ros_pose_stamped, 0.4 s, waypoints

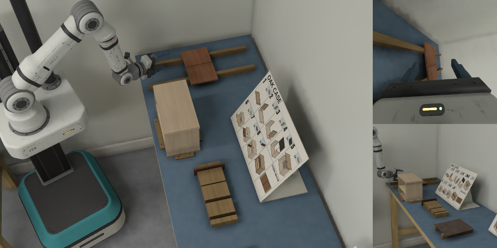R 44 634 108, -13 96 -26, 12 28 95, 84. Base. Camera 1408 -20 1680, -52 28 -81, 53 85 -4
pose: {position: {x: 0.0438, y: 0.6337, z: 0.1080}, orientation: {x: -0.010, y: -0.794, z: -0.602, w: 0.088}}
gripper: {position: 0.0838}
base: {forward: 0.0000, left: 0.0000, turn_left: 0.000}

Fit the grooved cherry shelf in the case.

pose: {position: {x: 0.0658, y: 0.7175, z: 0.0806}, orientation: {x: 0.024, y: -0.800, z: -0.588, w: 0.119}}
base: {forward: -0.0002, left: 0.0000, turn_left: 0.000}
